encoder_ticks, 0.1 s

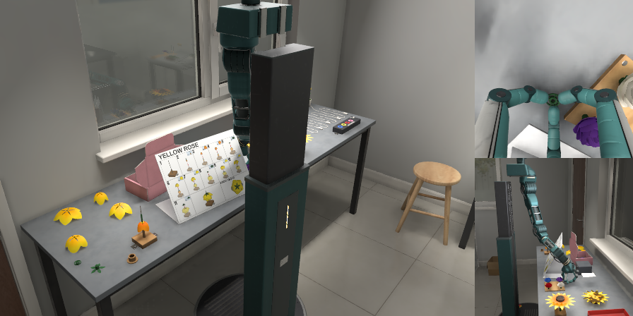R joints 54 19 50 43 -55 98, 371 -292 2, 0 0 -100, -99 -11 0, 18, tips 0 -19 136, 15 8 136, -15 8 136. Torso joints 790. Base. Camera -907 972 996, 64 -62 -46, -70 -72 0
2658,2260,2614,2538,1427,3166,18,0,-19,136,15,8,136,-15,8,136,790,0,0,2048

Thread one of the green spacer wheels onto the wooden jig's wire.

2654,2220,2765,2492,1347,3255,3,0,-16,135,12,7,134,-12,6,134,790,0,0,2048
